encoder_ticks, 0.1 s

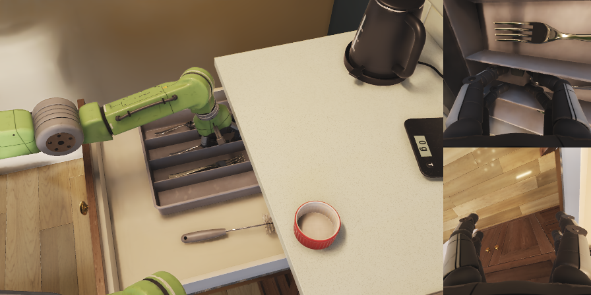R joints -10 30 63 15 126 140 47, 625 -97 902, 0 0 -100, 0 100 0, 126, tips 18 -74 147, 18 74 147, -18 74 147, -18 -74 147. L joints 23 43 24 30 24 -96 25, 685 484 795, 23 20 -95, -91 -31 -29, 27, tips 18 21 147, 18 -22 146, -18 -22 146, -18 22 146. Torso joints 603. Camera 740 -302 1786, -5 60 -80, 100 5 -2
1929,2394,2769,2221,3483,3639,2578,126,18,-74,147,18,74,147,-18,74,147,-18,-74,147,2315,2542,2321,2388,2320,959,2335,27,18,21,147,18,-22,146,-18,-22,146,-18,22,146,603

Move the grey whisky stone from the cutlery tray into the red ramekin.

1929,2394,2768,2221,3483,3639,2578,126,18,-74,147,18,74,147,-18,74,147,-18,-74,147,2315,2541,2321,2388,2320,959,2335,23,18,18,147,18,-19,147,-18,-19,146,-18,19,146,603
